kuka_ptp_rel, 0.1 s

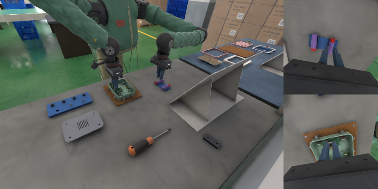R joints -31 129 8 133 98 -48 -26, 537 -382 56, 0 0 -100, -99 17 0, 12. L joints 76 18 -81 109 78 -98 -11, 634 -121 52, 0 0 -100, -98 18 0, 17. Torso joints 574. Camera 1042 -679 473, -54 54 -64, 69 72 3

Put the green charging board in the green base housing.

R: PTP_REL {A1 -0.57, A2 0.08, A3 0.11, A4 -0.15, A5 -0.35, A6 0.28, A7 0.23}
R: GRIP(0.0)
L: PTP_REL {A1 0.00, A2 -0.01, A3 0.00, A4 -0.05, A5 0.01, A6 0.00, A7 -0.03}
